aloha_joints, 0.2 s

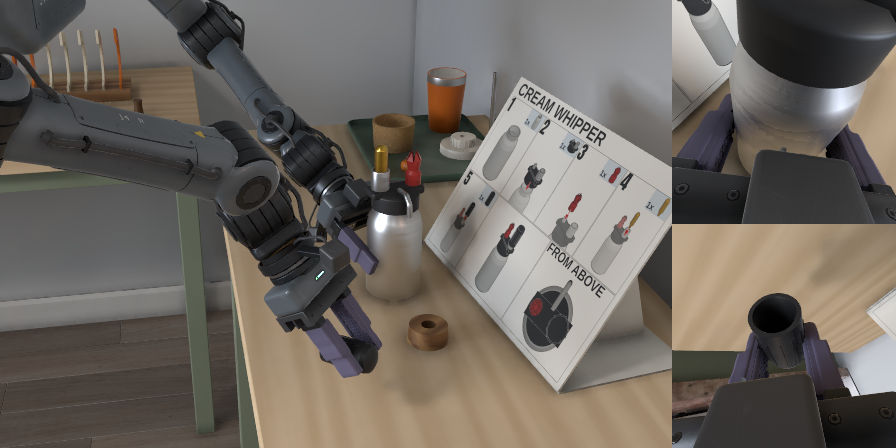R joints 64 69 -95 112 -36 -45 -32, 496 -373 943, 56 -14 -82, 51 84 20, 34. L joints 35 25 -77 84 3 -13 46, 546 -66 907, 61 -69 -40, -75 -66 0, 78. Torso joints 606. Base. Camera 493 -1244 1549, -2 89 -45, 100 2 0
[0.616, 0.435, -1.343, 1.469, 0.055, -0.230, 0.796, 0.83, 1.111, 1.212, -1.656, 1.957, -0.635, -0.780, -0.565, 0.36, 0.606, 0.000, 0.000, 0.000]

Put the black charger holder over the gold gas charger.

[0.618, 0.434, -1.343, 1.469, 0.051, -0.233, 0.798, 0.73, 1.070, 1.343, -1.693, 2.100, -0.153, -0.665, -1.020, 0.29, 0.606, 0.000, 0.000, 0.000]
